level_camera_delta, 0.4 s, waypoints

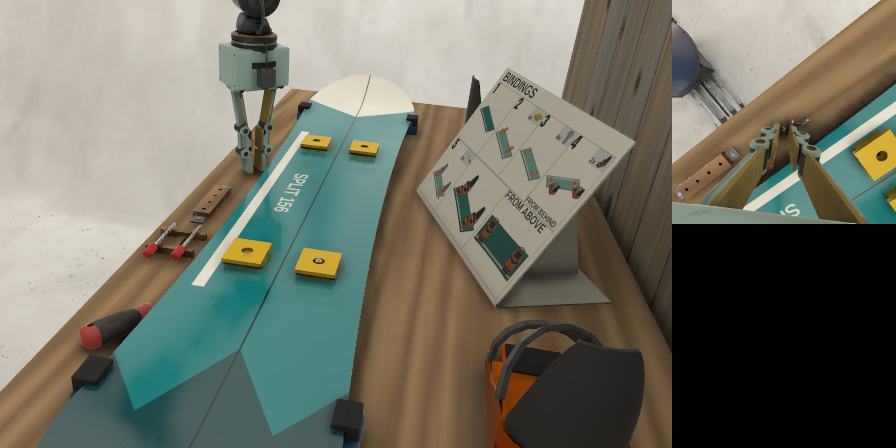R -143 490 1235, 0 100 0, 82 0 57, 18. Base. Camera 483, 3 46 89, 100 -7 0

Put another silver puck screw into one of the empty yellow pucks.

R500500500501500500484 B500500500
